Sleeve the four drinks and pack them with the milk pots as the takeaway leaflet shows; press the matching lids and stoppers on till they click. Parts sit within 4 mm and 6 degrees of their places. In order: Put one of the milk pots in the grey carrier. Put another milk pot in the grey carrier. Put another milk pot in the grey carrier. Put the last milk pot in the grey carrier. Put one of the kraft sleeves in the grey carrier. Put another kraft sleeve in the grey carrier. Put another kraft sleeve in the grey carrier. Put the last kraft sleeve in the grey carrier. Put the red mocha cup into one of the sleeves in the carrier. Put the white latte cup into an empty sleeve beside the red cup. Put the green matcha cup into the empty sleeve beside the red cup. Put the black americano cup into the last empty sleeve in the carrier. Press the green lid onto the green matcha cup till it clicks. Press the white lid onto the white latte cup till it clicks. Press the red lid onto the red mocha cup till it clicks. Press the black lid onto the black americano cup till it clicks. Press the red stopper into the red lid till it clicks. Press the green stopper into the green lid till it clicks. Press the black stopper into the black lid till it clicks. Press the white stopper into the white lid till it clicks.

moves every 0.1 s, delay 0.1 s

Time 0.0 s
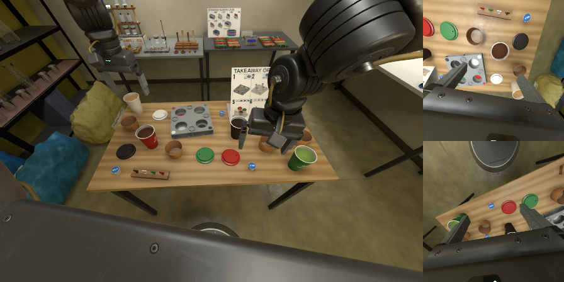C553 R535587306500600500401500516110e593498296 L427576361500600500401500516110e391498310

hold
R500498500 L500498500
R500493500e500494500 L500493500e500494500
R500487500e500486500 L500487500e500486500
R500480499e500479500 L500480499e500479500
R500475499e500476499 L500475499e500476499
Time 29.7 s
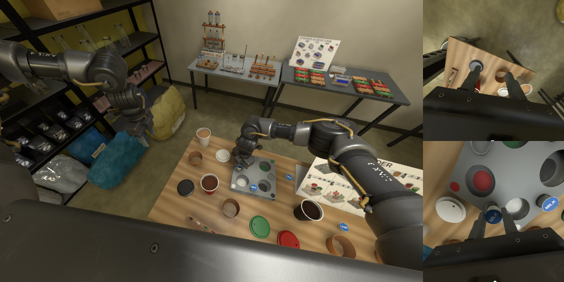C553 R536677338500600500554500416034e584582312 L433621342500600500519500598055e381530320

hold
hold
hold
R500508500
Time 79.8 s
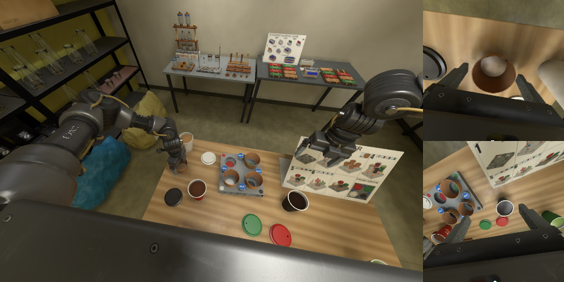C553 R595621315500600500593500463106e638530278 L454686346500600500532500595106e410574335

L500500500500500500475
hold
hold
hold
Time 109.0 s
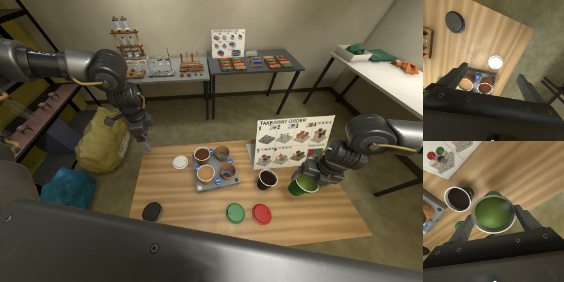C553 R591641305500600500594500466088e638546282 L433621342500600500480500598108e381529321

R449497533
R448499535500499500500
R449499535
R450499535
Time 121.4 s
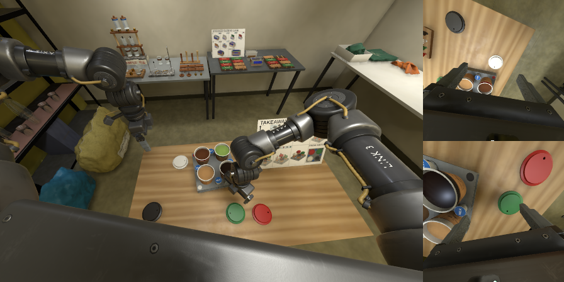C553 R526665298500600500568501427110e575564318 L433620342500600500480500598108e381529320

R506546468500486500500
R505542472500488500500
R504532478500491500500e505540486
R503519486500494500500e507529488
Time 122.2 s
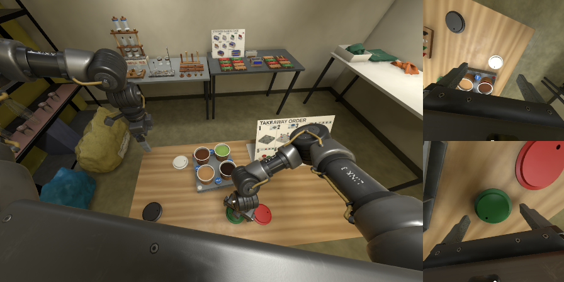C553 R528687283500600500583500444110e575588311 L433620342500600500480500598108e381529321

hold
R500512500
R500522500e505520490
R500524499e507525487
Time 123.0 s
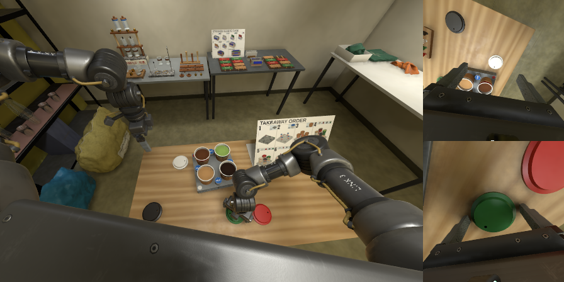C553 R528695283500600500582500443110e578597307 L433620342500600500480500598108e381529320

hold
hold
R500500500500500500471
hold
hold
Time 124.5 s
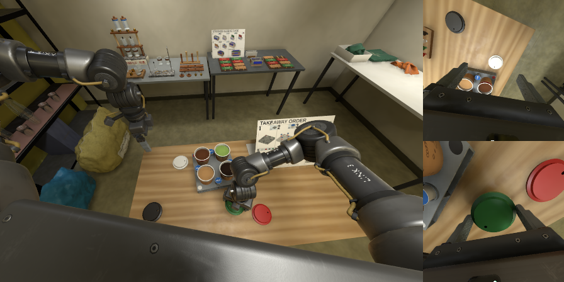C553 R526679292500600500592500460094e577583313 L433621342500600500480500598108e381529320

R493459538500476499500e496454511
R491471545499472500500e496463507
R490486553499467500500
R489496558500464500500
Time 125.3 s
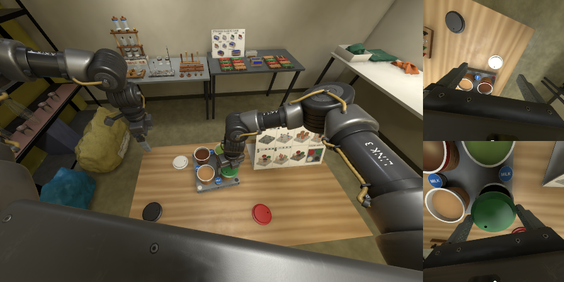C553 R519662330500600500592500540094e569560319 L433620342500600500480500598108e381529320

R489500560501463500500
R489500553501467500500e461505497
R492500541501474500500e468512496
R496501524501484500500e480511497
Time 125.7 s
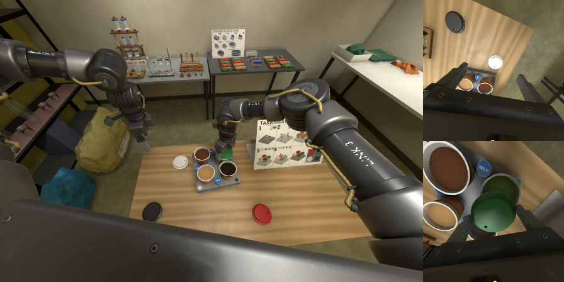C553 R515662353500600499561500579094e555559319 L433620342500600500480500598108e381529320

R499501510501493500500e492507498
hold
R501500499
hold
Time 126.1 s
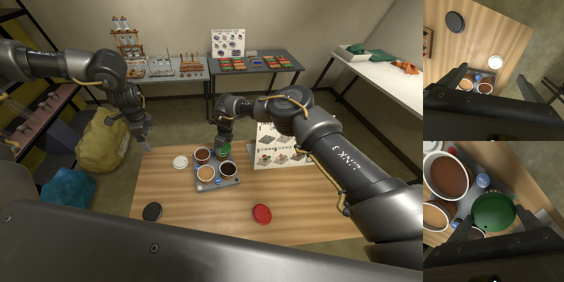C553 R514662359500600500549500587094e550562318 L433621342500600500480500598108e381529321

R500502500
R500509500
R500517499500499500500e495517498
R500517499e495519498
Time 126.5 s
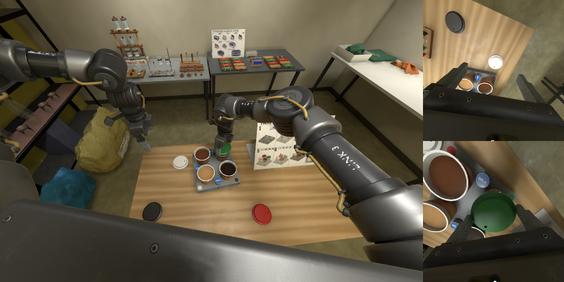C553 R514664359500600500549500587094e549565317 L433621342500600500480500598108e381529320

R500512499
R500506500
hold
hold
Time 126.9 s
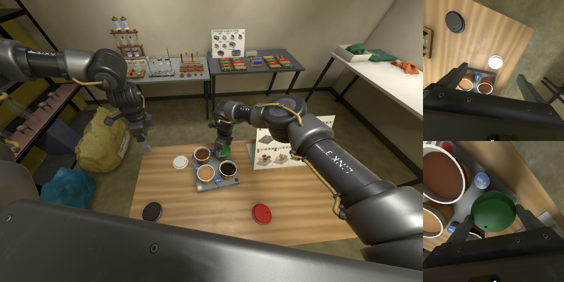C553 R514668359500600500549500587094e548568317 L433620342500600500480500598108e381529321

hold
R500504500
R500506500
R500507500
R500508499
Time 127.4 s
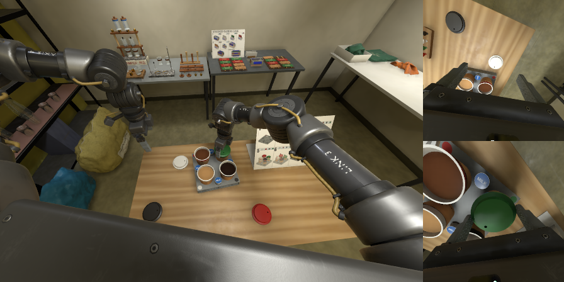C553 R514668360500600500549500587094e548568317 L433620342500600500480500598108e381529321

R501508500
R501507499
R501505499
R501503499
R501502499
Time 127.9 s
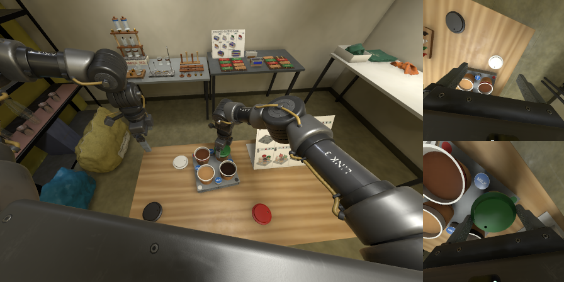C553 R514668360500600501549499587094e548568317 L433620342500600500480500598108e381529321

hold
hold
R501502499499500500516
hold
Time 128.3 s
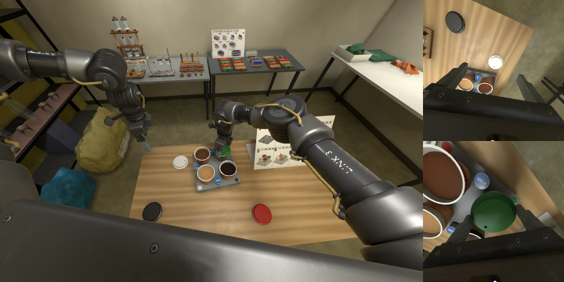C553 R514668359500600500549500587094e548568317 L433620342500600500480500598108e381529321

hold
hold
R500498500 L502501501
R500488500 L509505506
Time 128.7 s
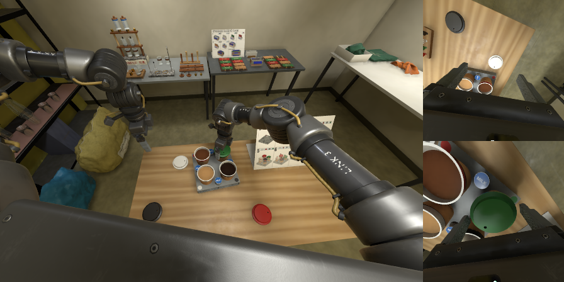C553 R514668359500600500549500587110e548568317 L433621342500600500480500598108e381529320

R501475499 L517513511
R507462497 L520530514
R516458493 L518546513
R529463486 L515556510
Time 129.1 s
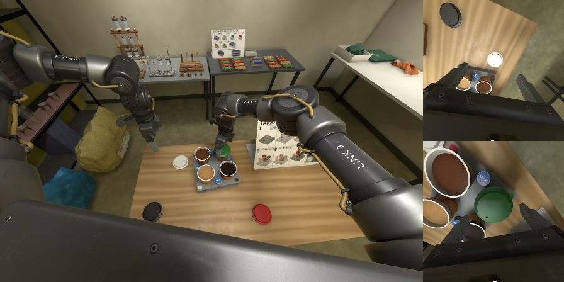C553 R516658358500600500548500587110e552562318 L439628346500600500480500598108e387532325

R539472479 L513559508e520537516
R546479475 L512559507e522537514
R547481475 L512558508e521539512
R549481474 L512560508e521541509
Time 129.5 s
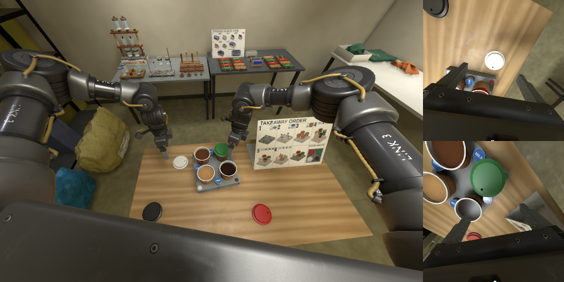C553 R533646349500600501548500587110e578549318 L445654350500600499480501598108e398550333

R548481474 L512560508e522541507
R547481475 L512558508501501500500e524540505
R546482475 L511556508e524542502
R547481475 L509546506e520534500
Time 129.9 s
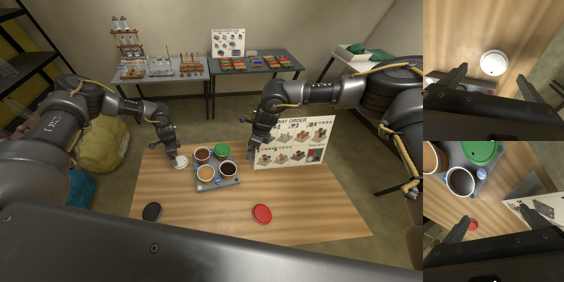C553 R549639340500600500548500587110e594544314 L449674353499600499480501598108e405563335

R548481474 L506534504e515525499
R548481474 L504518502e507511499
R548480475 L501506501
R547481475
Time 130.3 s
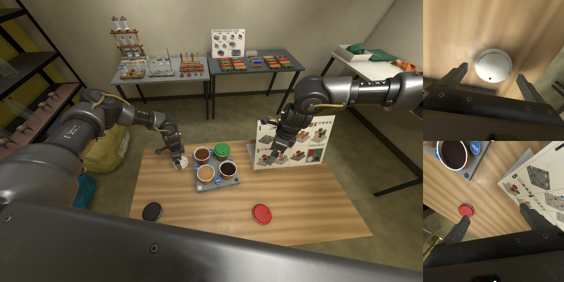C553 R568632330500600500548500587110e613537304 L451687354500600500480500598108e412574335

R547481475
R547481475
R544482476e534488461
R537485480
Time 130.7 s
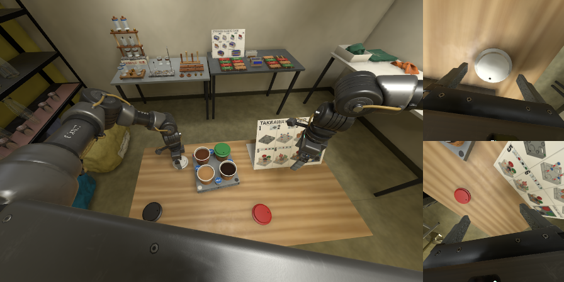C553 R586624321500600500549500587110e630533289 L451686355500600500480500598108e412574335

R526489486
R513495493
hold
R500500500
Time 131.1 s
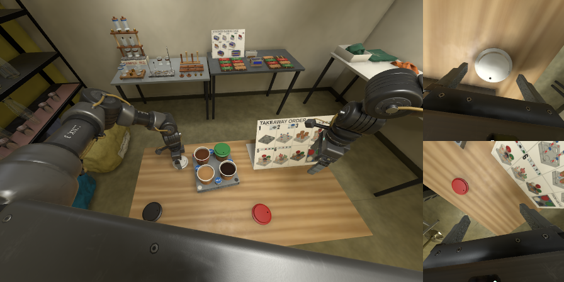C553 R595620316500600500548500587110e638530278 L451686355500600500480500598108e412574336

hold
hold
L501512499e500514496
L501523500e503524494
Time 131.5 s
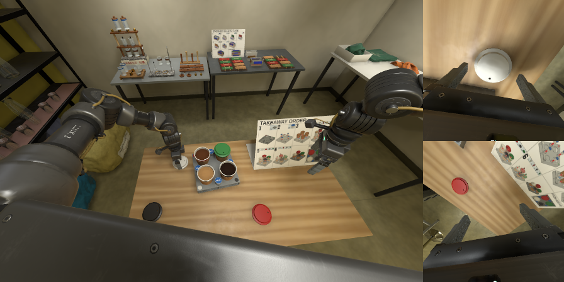C553 R595620315500600500548500587110e638530278 L451687355500600500480500598108e412574335

L500525499
L500516501
L500508500
hold
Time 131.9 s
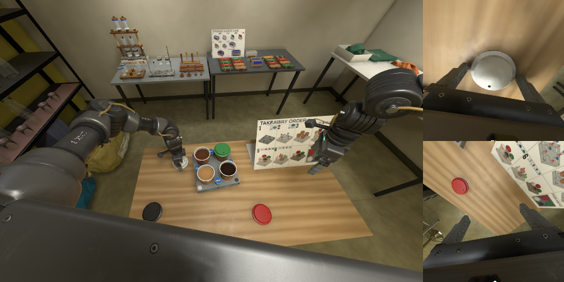C553 R595620315500600500549500587110e638530278 L451695355500600500480500598108e414582333

hold
hold
hold
L500500500500500499472
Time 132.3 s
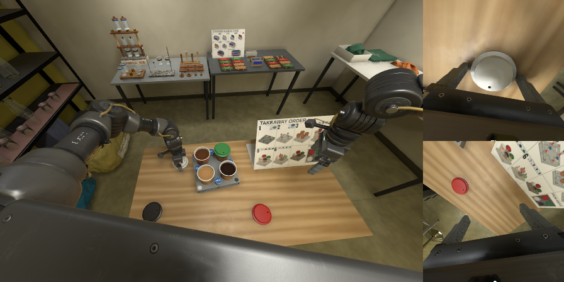C553 R595620316500600500549500587110e638530278 L451695355500600500480500598108e414582333

hold
hold
hold
hold
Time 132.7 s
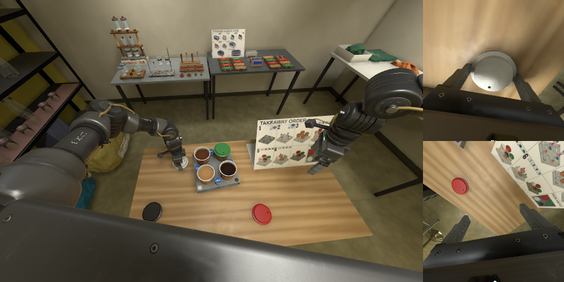C553 R595620315500600500549500587110e638530278 L451695355500600500480500598094e413582333

hold
L500493500
L500482500
L502467499500502500500
L504455496500505500500
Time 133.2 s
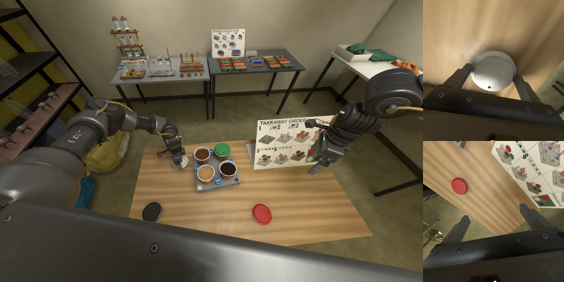C553 R595620315500600500549500587110e638530278 L451691355500600500480500598094e412580333

L507447495500508500500
L508444494500509501500e494460506
L514451490499515501500e501462506
L522462483499523501500
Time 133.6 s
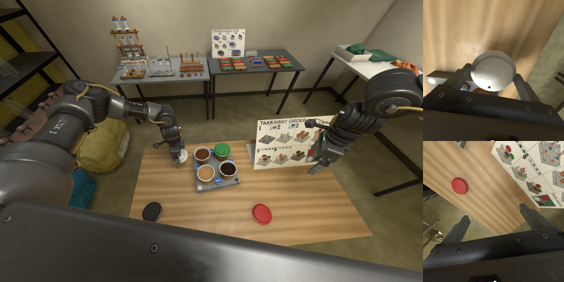C553 R595620315500600500549500587110e638530278 L454670353500600501491499600094e408567335

L530476478499531500500
L534489476500535500500
L535497475500536500500
L535500474500537500500e537496507
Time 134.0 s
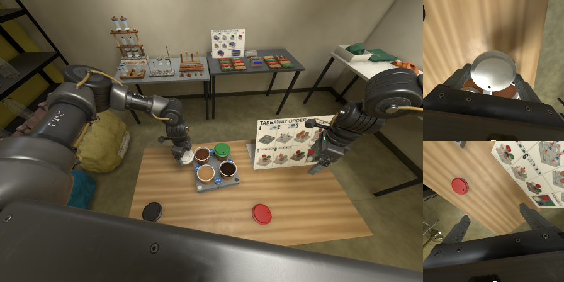C553 R595620315500600500549500587110e638530278 L466662344500600501533499594094e414558338

L535500474499537500500e539495506
L535500474500537500500e537499504
L536500474500536500500e538501502
L535500474500536500500e539500501
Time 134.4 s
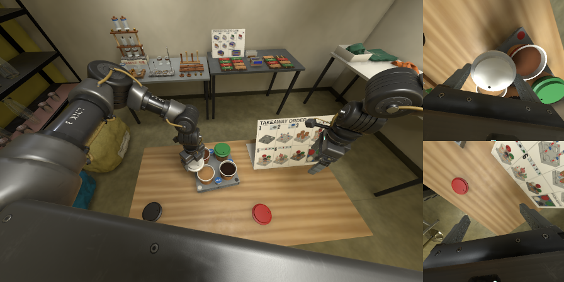C553 R595620315500600500549500587110e638530278 L479662334500600500575500566094e428557340

L531500478500533500500e536497500
L523500483500525500500
L515499490500516500500
L506500495
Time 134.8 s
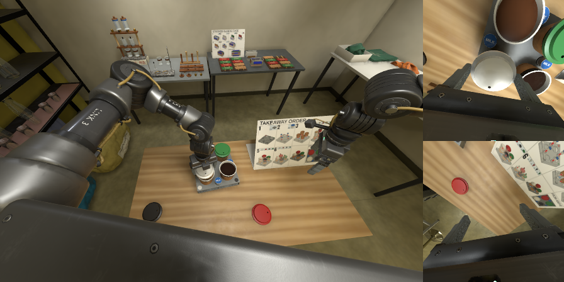C553 R595621315500600500549500587110e638531278 L491662325500600500596500529094e444557340

hold
hold
hold
L500509500
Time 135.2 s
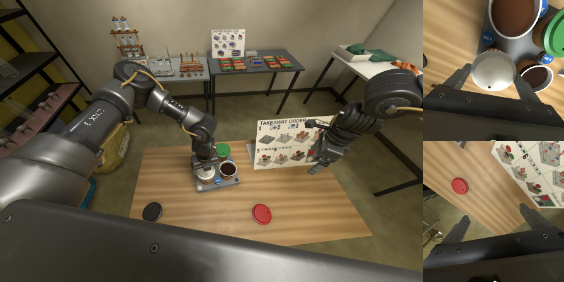C553 R595621315500600500549500587110e638531278 L492662325500600500596500528094e444557340

L501517500
L500518499
L500512500
L500506500
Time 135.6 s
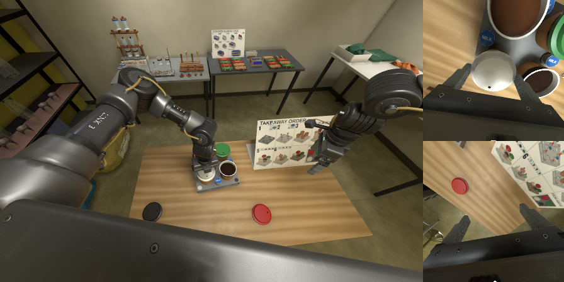C553 R595621315500600500549500587110e638531278 L492667325500600500596500528094e445561339

hold
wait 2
L500504500
L500506500
L500507500
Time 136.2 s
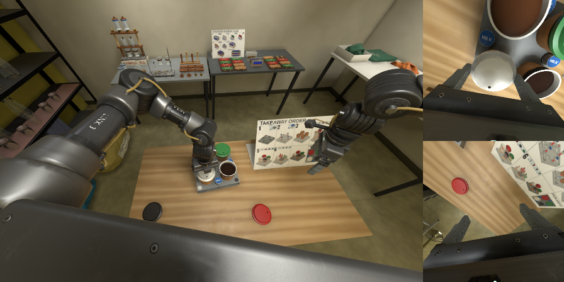C553 R595621316500600500549500587110e638531279 L492668325500600500596500528094e445562340

L500508500
hold
hold
L500504500
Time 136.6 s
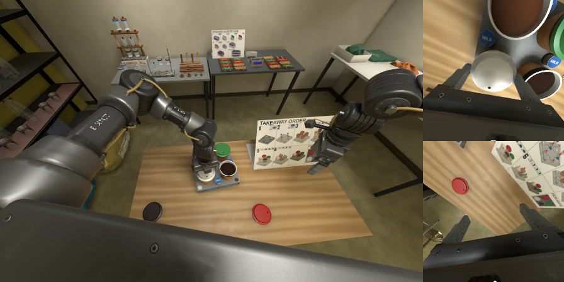C553 R595621316500600500549500587110e638531279 L492669325500600500596500528094e445562340

L500502500
hold
hold
hold
L500501500500500500516
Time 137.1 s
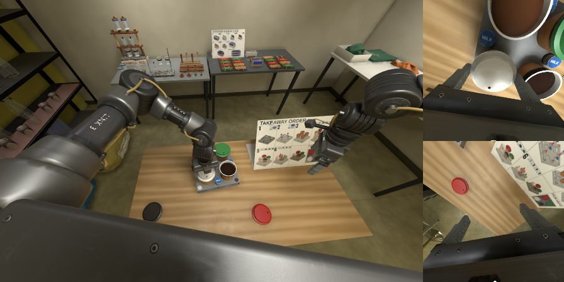C553 R595621316500600500549500587110e638531278 L492668325500600500596500528094e445562340

hold
hold
hold
L500493500
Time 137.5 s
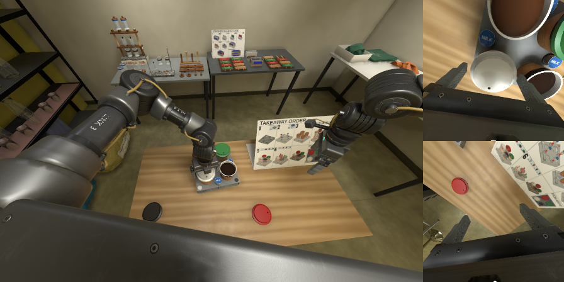C553 R595621315500600500549500587110e638531278 L492669325500600500596500528110e445563339

L500481500
L495467501
L486458503
L474456507e469460502
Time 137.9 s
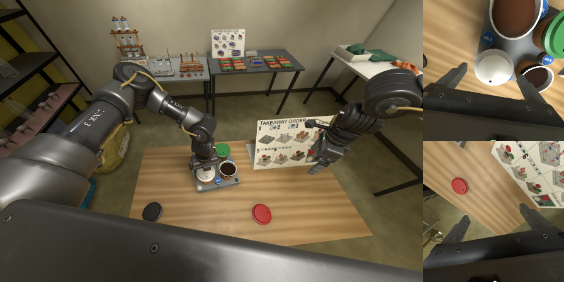C553 R595621315500600500549500587110e638531278 L490660325500600500596500528110e444558340

L461462511e455463500
L452469513e449470496
L448471514e444473492
L448471515e443474488
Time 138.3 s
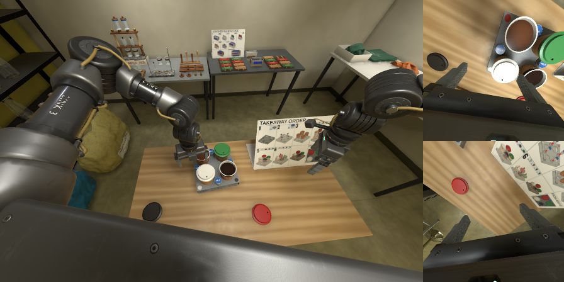C553 R595621316500600500549500587110e638530278 L475645330500600501596500528110e428543340

L449471514e444475484
L450471514e446477481
L449471513e448478477
L450471514e450480474
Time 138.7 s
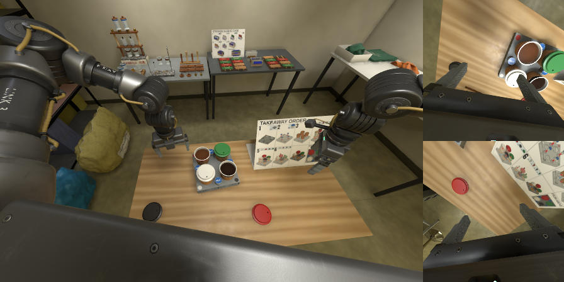C553 R595621315500600500549500587110e638531278 L455634336500600500596500528110e405534334

L450472514e452481471
L456474513
L466480509
L479488506
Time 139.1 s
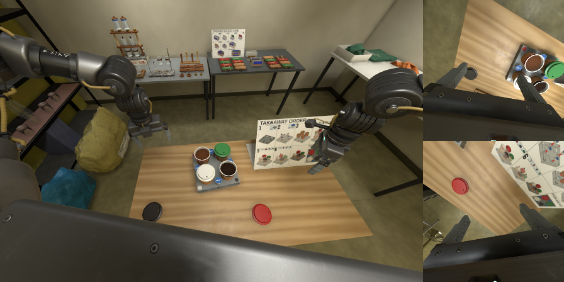C553 R595620315500600500549500587110e638530278 L437623341500600500596500528110e387526323

L491495503
hold
hold
hold
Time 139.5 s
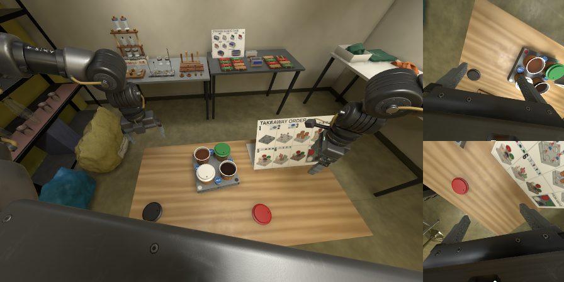C553 R595620315500600500549500587110e638530278 L433620342500600500596500528110e382525320

hold
B498500504
B495500512
B491500522
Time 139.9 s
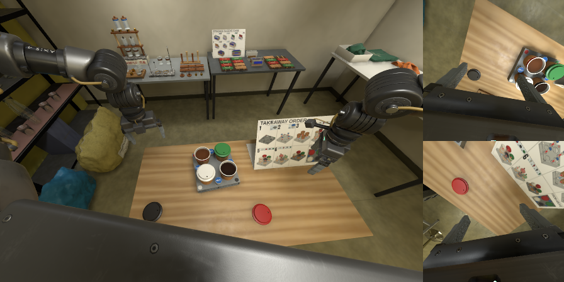C553 R595620315500600500549500587110e638530278 L433621342500600500596500528110e383525321

B487500530
R498499499 L498499498500499499500 B483499539
B480499547
R498499499 L498499498 B477499555
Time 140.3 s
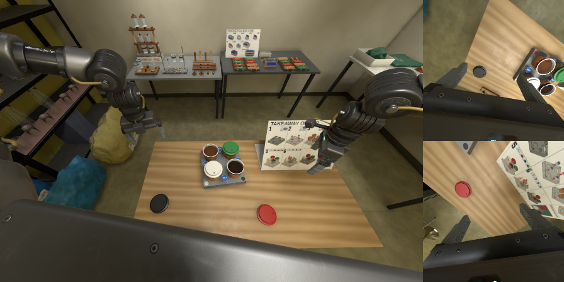C553 R595621315500600500549501587110e639530276 L432620342500600500596500529110e384525323

R499499500 B474499560
L499500499 B471498567
B468498574
R499499499 B466498578
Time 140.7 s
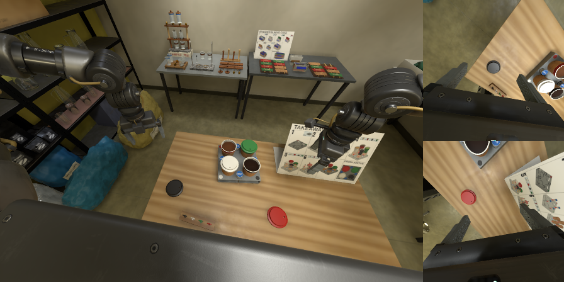C553 R595621316500600499548501587110e639530276 L432621342500600500596500529110e384525324

B464497581
B463497585
B462497588
L500499499 B462497587
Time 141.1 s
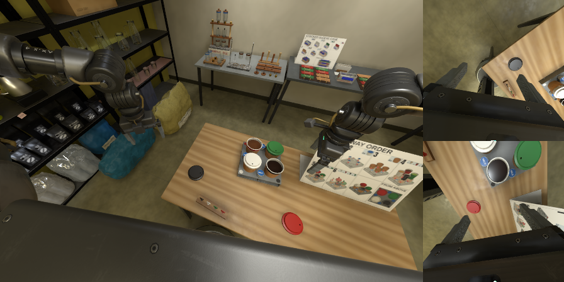C553 R595620316500600500548500587110e640530276 L432621342501600500596500529110e385525325

B462497588
R500500499 B463497586
B463497585
B464497583
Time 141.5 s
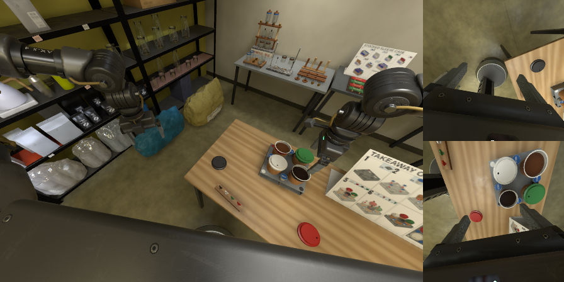C553 R595620316500600500549500587110e638530279 L432621342501600500596500529110e381525319

B466497578
B468497574
B471498566
R502500500 L502500500 B473498560
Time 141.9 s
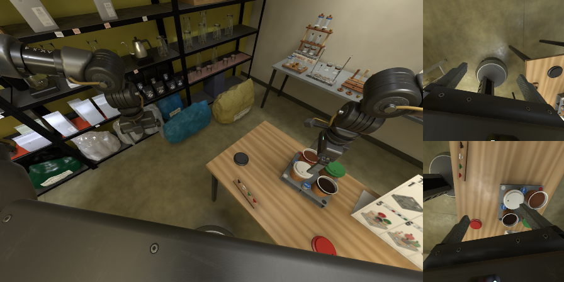C553 R595620316500600500549500587110e638530279 L432620342501600500596499529110e382525320

L503500501 B475498555
B479498549
R500500499 B483499539
R501501500 B486499531
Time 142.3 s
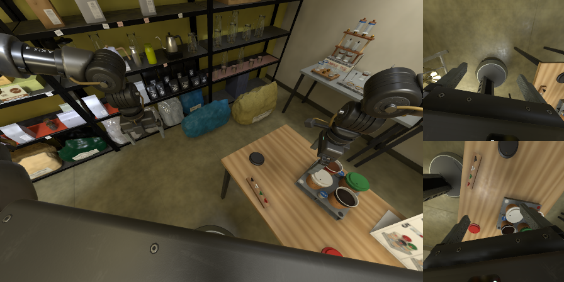C553 R595620316500600500549500587110e639530278 L433620342501600500596499529110e383525323

B490499524
R502501500 L502500501 B494499516
R502500500 L502500501
hold
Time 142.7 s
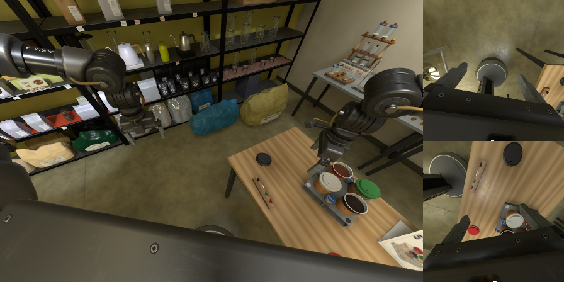C553 R595620316500600500549500587110e638530279 L433620342501600500596499529110e382525320

L501500501
hold
hold
hold
